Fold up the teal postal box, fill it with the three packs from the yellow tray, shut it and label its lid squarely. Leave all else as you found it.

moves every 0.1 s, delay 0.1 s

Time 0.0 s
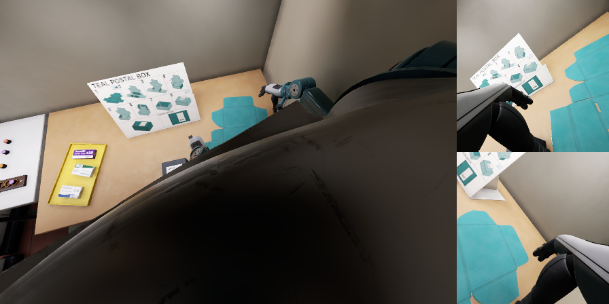C572 R549662368500600500446500584096t515488623i521606624m504606625e589596284 L474650298500600500554500416096t515512623i521394624m504394625e442607220 E468572

hold
Lm500502500
Li498500500m500519499
Li496500500m500544485
Li495500500m501556462
Lm502543456
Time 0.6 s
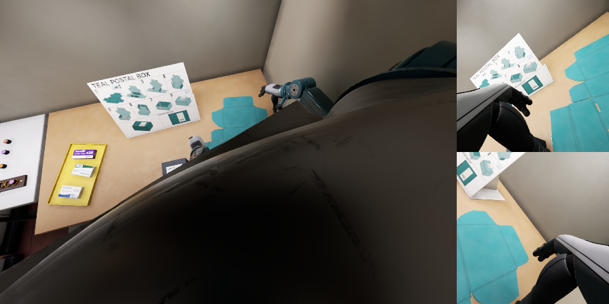C572 R549662368500600500446500584096t515488623i521606624m504606625e589596284 L474650298500600500554500416082t515512623i518394624m504437611e442607220 E468572

Li498500500m502519467
Lm501505486
Lm500502493
Lm500500495
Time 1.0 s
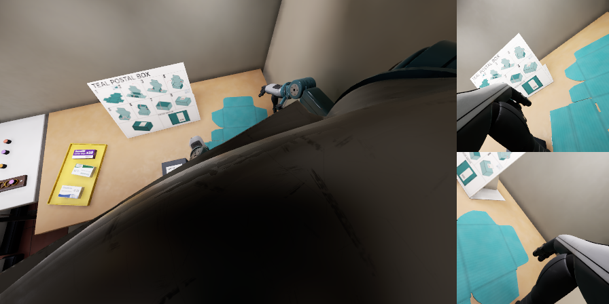C572 R549662368500600500446500584096t515488623i521606624m504606625e589596284 L474650298500600500554500416072t515512623i516395624m506457577e442607220 E468572

Rm500498500
Ri498500500m500481499
Ri496500500m500456485
Ri495500500m501444462
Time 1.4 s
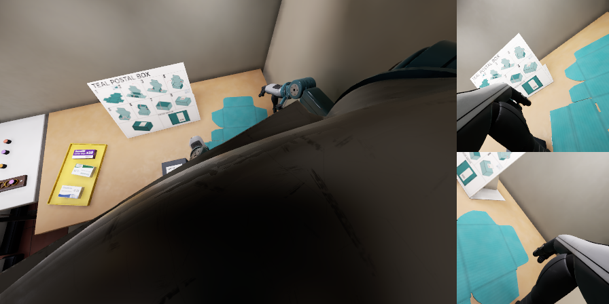C572 R549662368500600500446500584092t515488623i519606624m504586623e589596284 L474650298500600500554500416072t515512623i516395624m506456574e442607220 E468572

Rm502457456
Ri498500500m502480467
Rm501495486
Rm501498493
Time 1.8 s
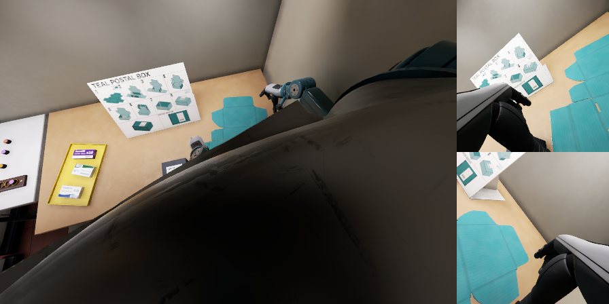C572 R549662368500600500446500584071t515488623i516605624m506543579e589596284 L474650298500600500554500416072t515512623i516395624m506456574e442607220 E468572

Ri499499500m500500495
R493496499500497500500t500506501i499494501 L499498500t500494501i499506501
R482490497500493500500t500511501i500489501 L497494500501501500500t500489501i499511501
R471484496500488499500t500512501i500486499 L495490500501502500500t500488501i500511501
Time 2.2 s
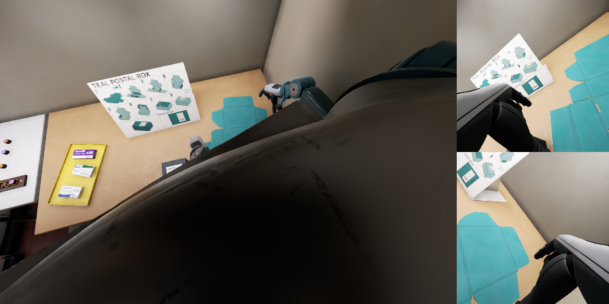C572 R544659367500600500440500580059t515496624i515596625m506543574e589596285 L473648298500600501553501415060t515504624i515403625m506456574e441607219 E468572

R461479494499484499500t500511499i500487493 L493488499501503501500t500489499i500512495
R456476493499482499500t500511494i500487486 L492486499501503501500t500490494i500513488e487498502
R454475493499482499500t500513486i501488484 L493486499501502501500t500488487i501514483e486497504
R466482495500486499500t500511484i500496492 L496491500t500488484i501510487
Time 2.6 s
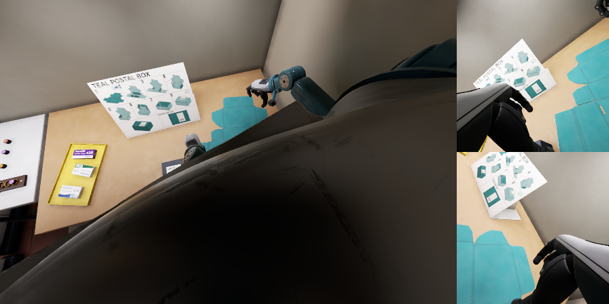C572 R528650364502600500424502565037t516509619i516580612m506543574e587595292 L470643298499600502550503414039t516492619i515419614m506456574e436606220 E468572

R484491497t500505490i501497495 L499497500500501500500t500494490i501503493
Rt500504494 Lt500495493i500501498
Rt500502500i500497499 Lt500497498i500501499
Rt500500499i500499500 Lt500500499i500501500
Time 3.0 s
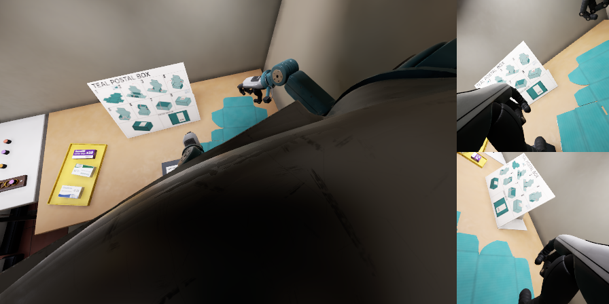C572 R524648364503600500420502560029t516516608i516577608m506543574e586595294 L470642298499600503550503413029t516483607i516423607m506456574e436606220 E468572

R494497500499498501500t500501499i500498499 L497498501t500499499i500502500
R484492498499494500500t500508498i501492498m500500498 L493494502500501500500i500500501
R473486496500489499500t501501499i500501500m500500501 L489489503501502500500
R464481495500485499500m500500501 L485486505501503501500i500499500
